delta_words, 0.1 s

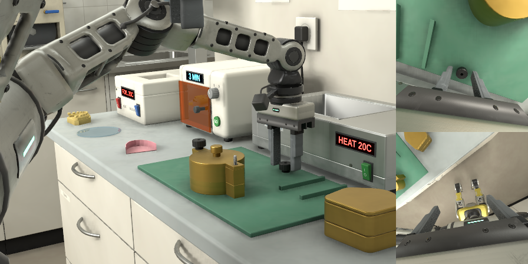R -14 22 625, 0 100 0, 13 0 -99, 110. L 157 332 1134, 0 100 0, -61 0 79, 44. Base. Camera 1271, -1 23 97, 100 4 0

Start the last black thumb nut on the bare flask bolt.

R right 0 L down 5 tipaway 0 B500500500
